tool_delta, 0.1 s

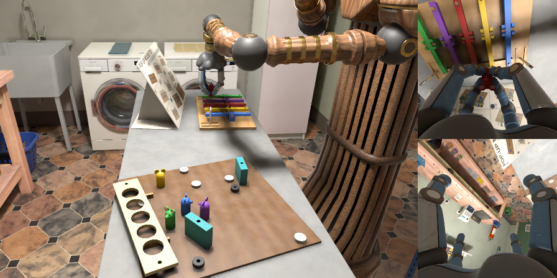R -201 -3 1274, -55 82 -17, 26 -3 -97, 195, tips 0 -110 179, 109 0 179, 0 109 179, -109 0 179. L 22 483 1389, 1 100 -1, 64 -1 -77, 19, tips 0 19 177, 20 0 177, 0 -19 177, -19 0 177. Base. Camera 611, 1 46 89, 100 -3 0

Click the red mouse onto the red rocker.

R500500500m500500500r500500500 L511470502502499487486t500479487i469500478m500531478r532500478 B500500500
